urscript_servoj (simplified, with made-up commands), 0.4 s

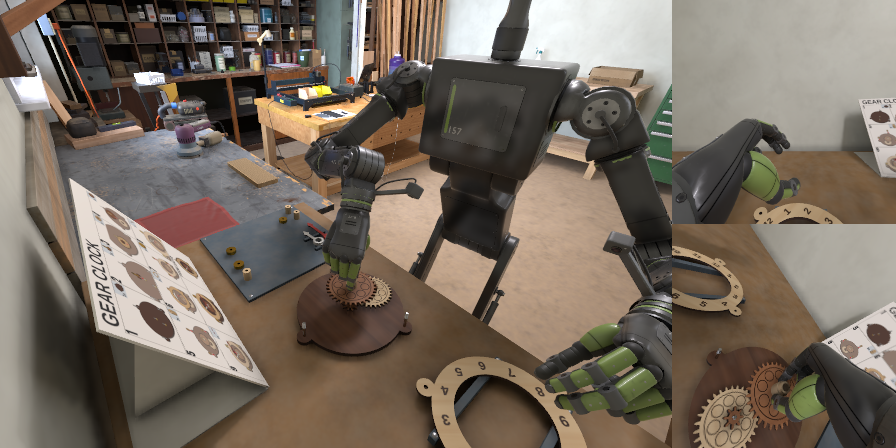R joints 53 21 -57 100 34 -79 35, 523 -20 939, 1 0 -100, 90 43 1, 9, tips 15 29 124, 16 60 126, 7 45 63, -10 43 56, -22 42 51. L joints 7 39 5 105 63 -30 15, 564 309 1022, 60 -55 -58, -78 -24 -58, 45, tips 15 -17 124, 24 -77 125, 7 -77 125, -10 -40 66, -21 -39 60. Torso joints 460. Base. Camera 886 252 1362, -63 -55 -54, -67 75 2
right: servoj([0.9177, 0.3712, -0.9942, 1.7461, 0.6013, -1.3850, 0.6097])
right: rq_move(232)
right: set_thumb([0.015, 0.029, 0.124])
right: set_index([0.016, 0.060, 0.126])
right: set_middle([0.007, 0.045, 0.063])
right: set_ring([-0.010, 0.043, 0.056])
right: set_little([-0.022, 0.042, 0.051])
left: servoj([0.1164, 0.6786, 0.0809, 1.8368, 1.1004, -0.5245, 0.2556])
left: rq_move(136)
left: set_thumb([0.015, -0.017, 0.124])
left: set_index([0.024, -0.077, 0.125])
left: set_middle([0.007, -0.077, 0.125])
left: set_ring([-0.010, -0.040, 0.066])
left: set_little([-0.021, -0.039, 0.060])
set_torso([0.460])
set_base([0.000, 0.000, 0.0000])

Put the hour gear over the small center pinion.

right: servoj([0.9072, 0.3720, -0.9983, 1.7405, 0.5929, -1.3717, 0.6089])
right: rq_move(255)
right: set_thumb([0.017, 0.045, 0.120])
right: set_index([0.018, 0.043, 0.120])
right: set_little([-0.021, 0.041, 0.051])
left: rq_move(137)
left: set_thumb([0.015, -0.018, 0.124])
left: set_middle([0.006, -0.077, 0.125])
left: set_little([-0.022, -0.039, 0.060])
set_base([0.000, 0.000, 0.0001])
